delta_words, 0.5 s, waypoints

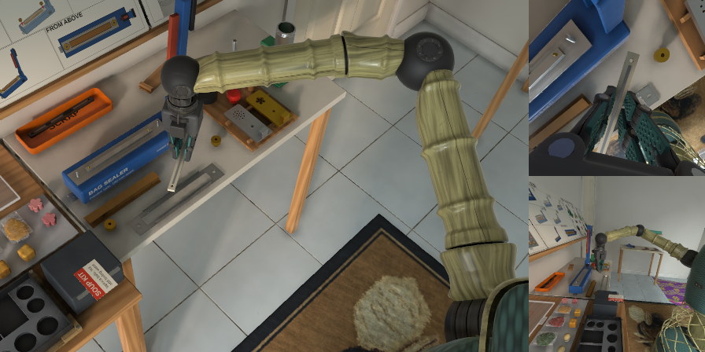R -77 1086 858, 1 100 1, 99 0 -17, 15. Base. Camera 1172, 8 81 59, 99 -10 0

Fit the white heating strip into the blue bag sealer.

R left 54 up 12 near 15 ccw 34 close 5 B500500500
